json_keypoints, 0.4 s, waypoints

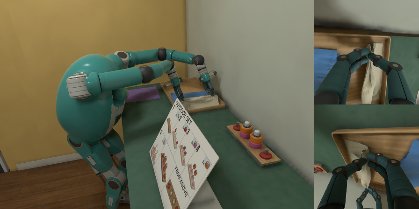R 461 232 64, 35 -15 -93, -38 88 -28, 0, tips 0 -8 143, 12 8 145, -12 8 146. L 645 314 66, 37 -17 -92, 37 -88 31, 0, tips 0 11 144, 12 -2 145, -12 -2 145. Base. Camera 692 -1062 667, -27 86 -43, 96 25 -9
{"right": {"points": [419.3, 250.2, 174.8, 464.7, 223.5, 66.5, 457.2, 241.2, 60.9], "thumb": [0.0, -8.1, 143.5], "index": [11.5, 7.5, 144.8], "middle": [-11.5, 8.1, 145.8]}, "left": {"points": [601.0, 333.7, 176.1, 648.5, 304.8, 69.3, 641.1, 322.3, 63.1], "thumb": [0.0, 11.2, 144.0], "index": [11.5, -1.8, 145.5], "middle": [-11.5, -1.9, 145.0]}, "base": [0.0, 0.0, 0.000]}

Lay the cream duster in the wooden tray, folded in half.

{"right": {"points": [411.9, 264.1, 164.4, 457.0, 235.8, 56.4, 449.5, 253.3, 50.5], "thumb": [0.0, 0.3, 139.6], "index": [11.5, 2.2, 142.9], "middle": [-11.5, 0.1, 142.5]}, "left": {"points": [595.2, 348.5, 164.3, 643.9, 317.1, 58.7, 636.3, 335.0, 51.9], "thumb": [0.0, 1.9, 139.7], "index": [11.5, 6.4, 141.6], "middle": [-11.5, 5.0, 141.7]}, "base": [-0.2, 0.1, 0.000]}
